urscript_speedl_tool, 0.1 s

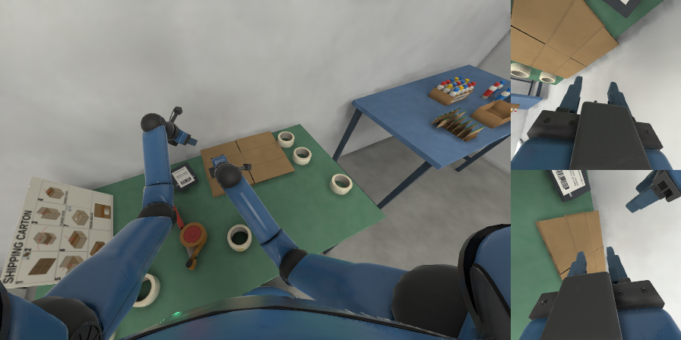R -154 610 492, -34 62 71, -27 -79 55, 40. L -300 600 632, 19 82 54, -85 -13 51, 50. Base. Camera 881, 0 79 61, 100 0 0

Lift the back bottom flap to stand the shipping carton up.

speedl(in_tool([0.000, 0.000, 0.000, 0.00, 0.00, 0.00]), a=5) # right
rq_move(147) # right
speedl(in_tool([-0.181, -0.123, 0.133, -0.01, 0.00, -0.87]), a=5) # left
rq_move(120) # left
set_base([0.000, 0.000, 0.00])
